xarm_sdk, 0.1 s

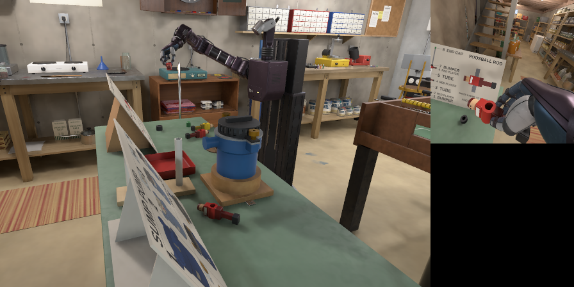R 600 -117 1096, 16 46 -87, 94 -34 -1, 12, tips 13 24 105, 20 50 106, 3 48 106, -9 35 47, -18 35 43. Base. Camera 1176 1222 1245, -51 -78 -37, -84 54 3
arm.set_servo_cartesian([600.1, -116.8, 1095.8, -179.7, -29.3, 70.0])
arm.set_gripper_position(130)
arm.move_thumb(13.2, 24.0, 104.6)
arm.move_index(19.6, 49.9, 105.5)
arm.move_middle(2.6, 48.0, 105.8)
arm.move_ring(-8.7, 35.3, 46.9)
arm.move_little(-18.3, 35.4, 42.5)
base.move(0.0, 0.0, 0.0)

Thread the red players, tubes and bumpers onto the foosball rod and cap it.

arm.set_servo_cartesian([584.1, -163.2, 1118.1, -179.6, -29.4, 74.5])
arm.set_gripper_position(5)
arm.move_thumb(15.4, 47.5, 95.8)
arm.move_index(18.0, 38.7, 101.5)
arm.move_middle(4.5, 36.4, 99.9)
arm.move_ring(-8.9, 35.5, 46.7)
arm.move_little(-18.0, 35.4, 42.4)
base.move(0.2, 0.0, 0.0)
